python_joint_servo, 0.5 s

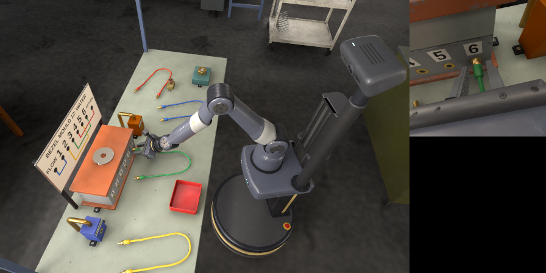R joints 8 52 85 -127 16 -52, 695 -138 902, 73 -33 -59, -30 -94 15, 32. Torso joints 503. Base. Camera 523 639 1975, -13 -60 -79, -99 16 4
arm.servo_j([0.138, 0.916, 1.486, -2.223, 0.285, -0.911])
arm.gripper.move(0.032)
torso.move(0.503)
base.move(0.000, 0.000, 0.000)

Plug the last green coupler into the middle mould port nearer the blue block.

arm.servo_j([0.111, 0.766, 1.624, -2.229, 0.286, -0.888])
arm.gripper.move(0.045)
